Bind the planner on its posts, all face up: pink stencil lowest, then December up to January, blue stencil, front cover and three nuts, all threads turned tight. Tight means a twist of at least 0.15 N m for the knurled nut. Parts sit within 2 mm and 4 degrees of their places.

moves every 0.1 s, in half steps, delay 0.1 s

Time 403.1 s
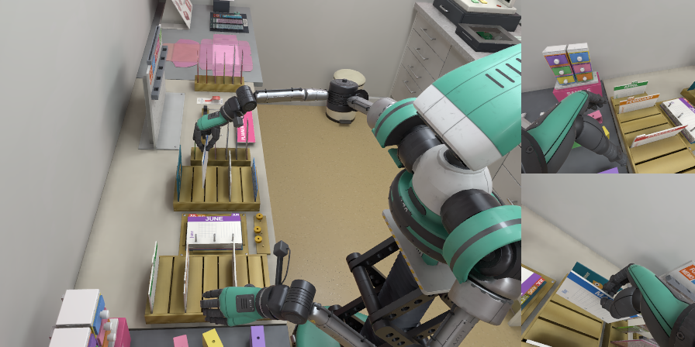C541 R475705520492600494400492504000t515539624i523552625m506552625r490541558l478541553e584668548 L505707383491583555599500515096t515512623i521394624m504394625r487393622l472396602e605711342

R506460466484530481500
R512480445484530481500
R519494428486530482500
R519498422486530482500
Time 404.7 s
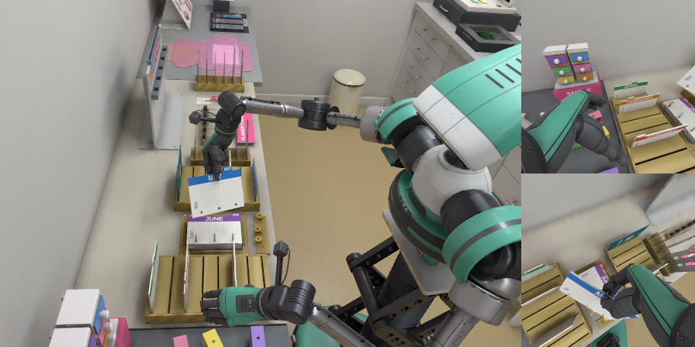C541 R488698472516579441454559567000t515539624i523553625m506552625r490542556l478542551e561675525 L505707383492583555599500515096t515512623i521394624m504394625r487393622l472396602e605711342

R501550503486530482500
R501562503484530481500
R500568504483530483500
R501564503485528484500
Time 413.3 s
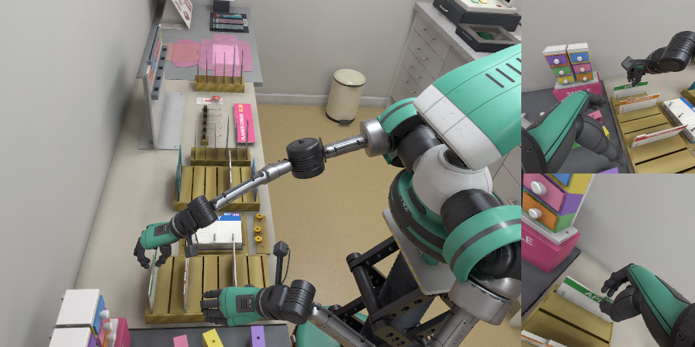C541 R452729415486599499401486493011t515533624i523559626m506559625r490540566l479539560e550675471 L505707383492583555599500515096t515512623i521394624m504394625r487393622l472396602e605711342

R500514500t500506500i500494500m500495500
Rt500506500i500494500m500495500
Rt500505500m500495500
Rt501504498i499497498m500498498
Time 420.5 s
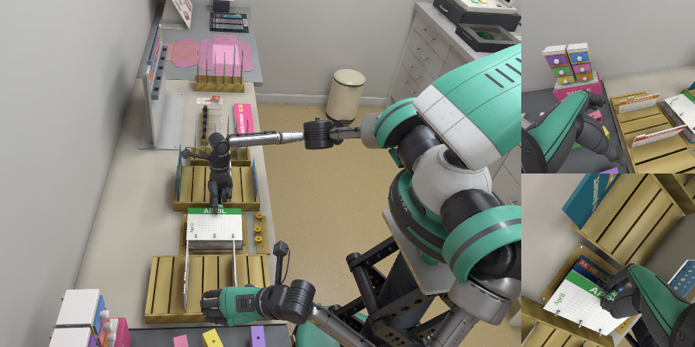C541 R488740479508568427499573568004t515536624i524555625m506556626r490543556l478542551e567690523 L505707383492583555599500515096t515512623i521394624m504394625r487393622l472396602e605711342

R498490516536494507500t500495500i500506500m500505500r500498504l500499503
R499492519533488508500t500497500
R499488515525480512500r500498507l501498506
R499480508517472513500r500500504l500499504
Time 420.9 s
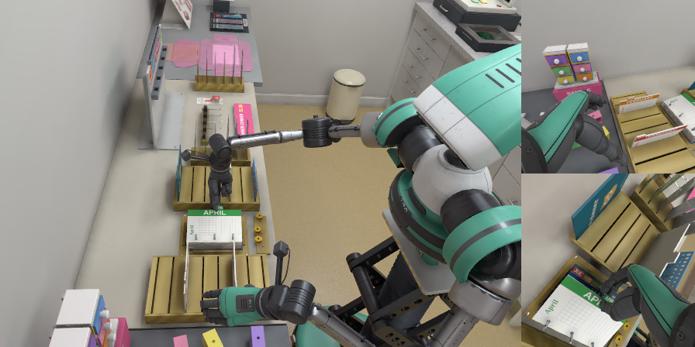C541 R488739483508583444490556582013t515533624i524560625m506561626r490541559l478541553e566688523 L505707383492583555599500515096t515512623i521394624m504394625r487393622l472396602e605711342

R499462502512466513500r500500504l500500503
R501444498511466515500l500500502
R501430498511466515500r500500502
R501426503511466515500r500500502
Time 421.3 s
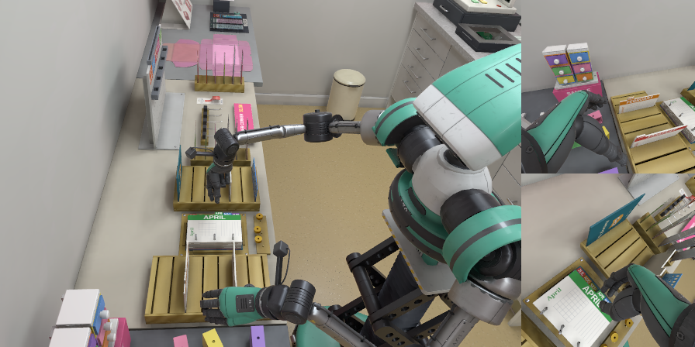C541 R488727484511589457461544581013t515533624i524561625m506561626r490541564l478540558e567683527 L505707383492583555599500515096t515512623i521394624m504394625r487393622l472396602e605711342

R506436519511466515500l501500501e512468535
R512454543510466512500r500499501
R519474569510466512500r500499501
R524490588510466514500l500499501
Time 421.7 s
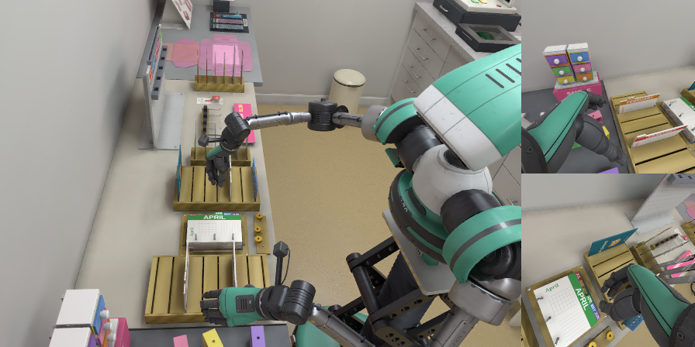C541 R490717493511594468437532571013t515533624i524561625m506561626r490540566l479540559e573677537 L505707383492583555599500515096t515512623i521394624m504394625r487393622l472396602e605711342

R525496597510466514500
R525498597511466515500
R522498588511466515500
R519498574512466513500
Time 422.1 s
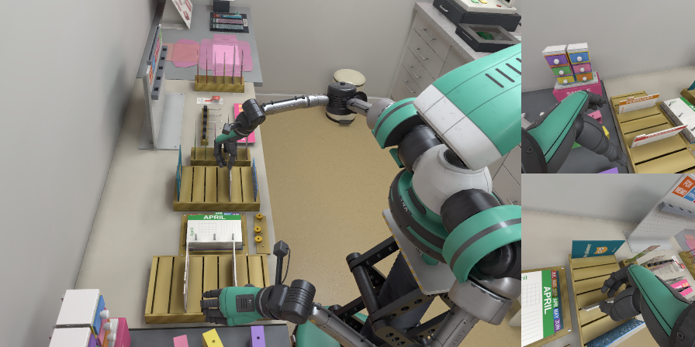C541 R495717515507597479418518554013t515533624i524561625m506561626r490540566l478539560e589667551 L505707383492583555599500515096t515512623i521394624m504394625r487393622l472396602e605711342

R515498546510466512500
R509500523510466514500
R504500506511466515500
R503498499511468515500
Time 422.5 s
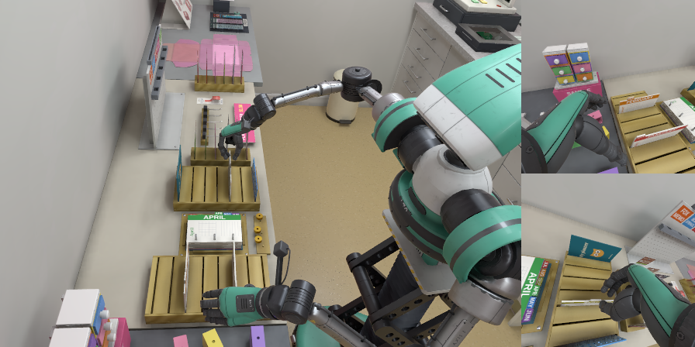C541 R497717522501599488405504531013t515533624i524561625m506561626r490540566l478539560e598658555 L505707383492583555599500515096t515512623i521394624m504394625r487393622l472396602e605711342

R503500499511468515500
R503500499510466514500
R503506499510466514500
R501510498510468514500
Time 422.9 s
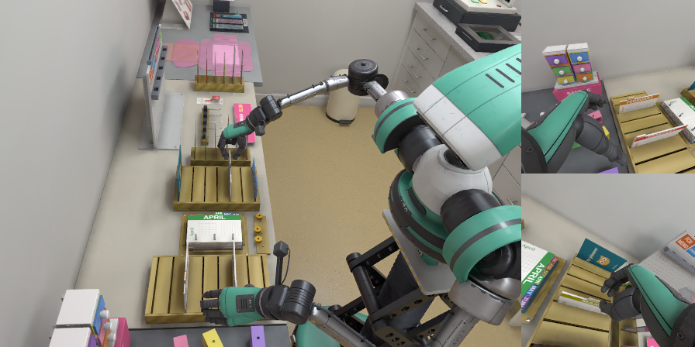C541 R497717522492600496401492506013t515533624i524561625m506561626r490540566l478539560e602653556 L505707383492583555599500515096t515512623i521394624m504394625r487393622l472396602e605711342

R503514499509476510500
R502516501506484507500
R500510500
hold
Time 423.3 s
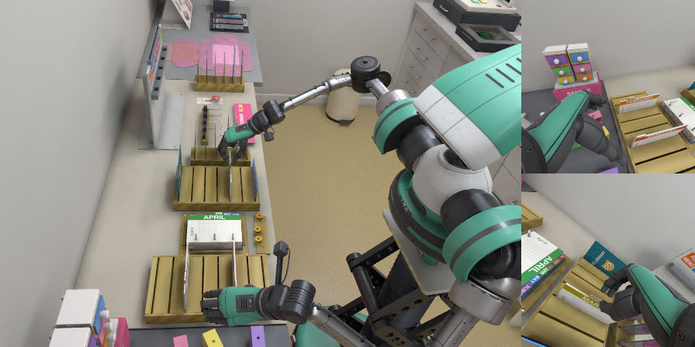C541 R497720522486599499401486492013t515533624i524561625m506561626r490540566l478539560e603651557 L505707383492583555599500515096t515512623i521394624m504394625r487393622l472396602e605711342

hold
R502510501
R501522503
R500536506
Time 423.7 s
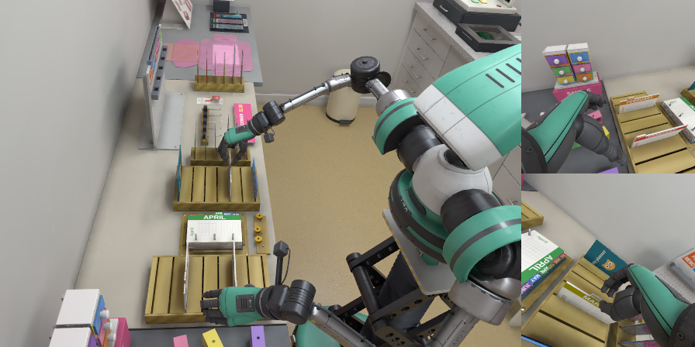C541 R497723522486599499401486493013t515533624i524561625m506561626r490540566l478539560e603652557 L505707383491583555599500515096t515512623i521394624m504394625r487393622l472396602e605711342

R498542506t500503500i500497500m501497500
R499538504t500505500i500495500m501494500
R500528504i500495500
R501514503t500505500i499494500m500494500
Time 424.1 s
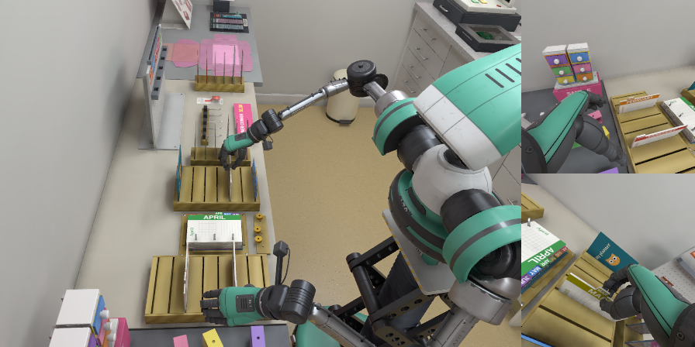C541 R497731523487599499401487493005t515537624i524557626m507556626r490540566l478539560e601655556 L505707383492583555599500515096t515512623i521394624m504394625r487393622l472396602e605711342

Rt500504500i499494500m500494500
R500500500t500504500
Rt500506498i499497499m499497498r500500499
Rt501513495i499496497m499495496r500500497l501501498
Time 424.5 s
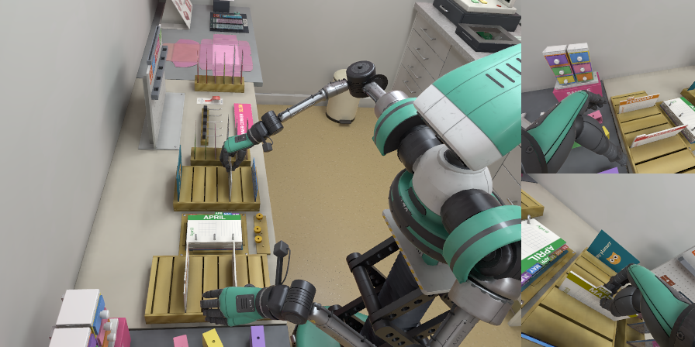C541 R497731523486599499401486493000t515538625i524553626m507553626r490540566l478539560e601656556 L505707383491583555599500515096t515512623i521394624m504394625r487393622l472396602e605711342

Rt502518492i498493496m499493495
R500496500t502517493r500500497l501501497
R500490500i498491497m499491496r500500497
R500472500l501500498
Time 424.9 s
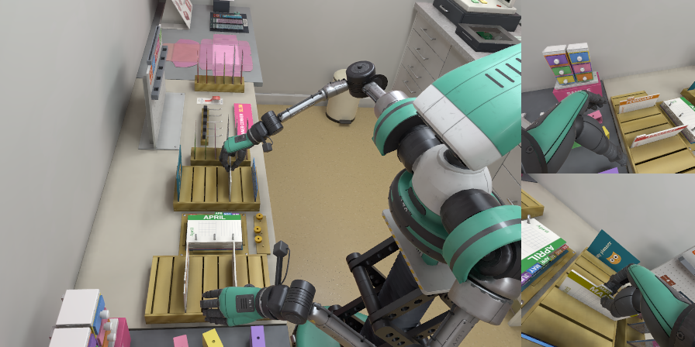C541 R497731523487599499401487493000t515540624i523553625m507553625r490540562l479540557e601655556 L505707383492583555599500515096t515512623i521394624m504394625r487393622l472396602e605711342

R500454500r500500497l500500498
R500432500
R502418501497504497500r500501497l500500498
R500410500492512493500
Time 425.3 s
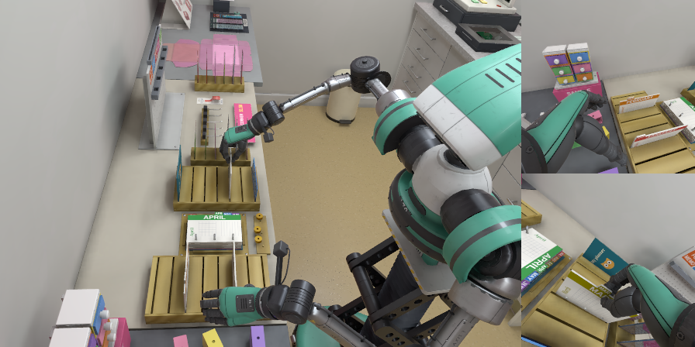C541 R497717523487599499401487494000t515540624i523553626m506553626r490540559l479540554e604650557 L505707383492583555599500515096t515512623i521394624m504394625r487393622l472396602e605711342

R498410499490518488500r500501497l500501498
R496420494487524484500
R495436485486528482500
R492460465486530482500r500501499l500501498
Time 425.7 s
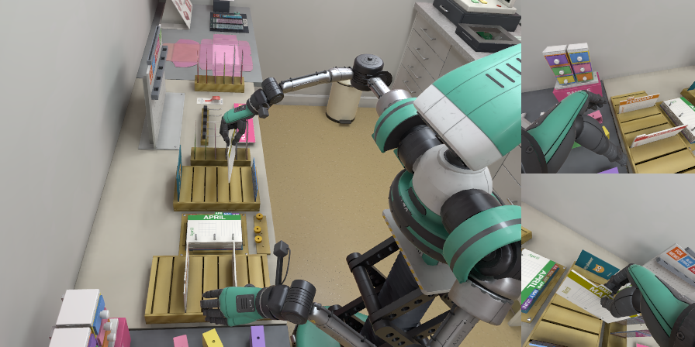C541 R497701522495600492401496509000t515540624i523553626m506553626r490541557l478541552e603649557 L505707383491583555599500515096t515512623i521394624m504394625r487393622l472396602e605711342

R487480444486532482500
R485494428486532482500e425570467
R483498421486530482500r500501499e425556461
R483500416486530482500e424550452
